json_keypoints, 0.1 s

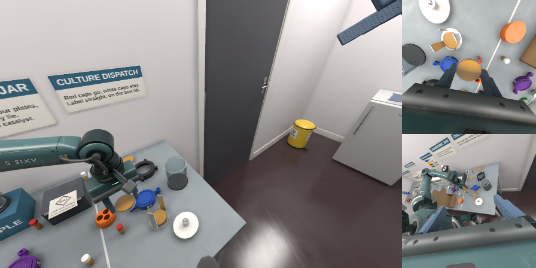R 379 -205 580, 18 77 -62, 83 -45 -32, 110. L 365 242 148, 0 1 -100, -70 72 1, 56. Base. Head 2 34. Camera 118 4 566, 83 3 -56, 4 -100 0
{"right": {"points": [357.1, -297.2, 653.6, 324.7, -175.9, 600.1, 433.2, -234.7, 559.1]}, "left": {"points": [365.2, 241.4, 268.5, 338.0, 269.9, 148.8, 391.1, 214.9, 148.1]}, "base": [0.0, 0.0, 0.000], "head": [0.040, 0.599]}

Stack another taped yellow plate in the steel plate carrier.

{"right": {"points": [357.2, -297.4, 653.5, 324.8, -176.0, 600.1, 433.3, -234.7, 559.0]}, "left": {"points": [378.9, 194.9, 268.5, 357.1, 224.4, 148.6, 399.8, 165.7, 148.4]}, "base": [-0.1, 0.1, 0.000]}
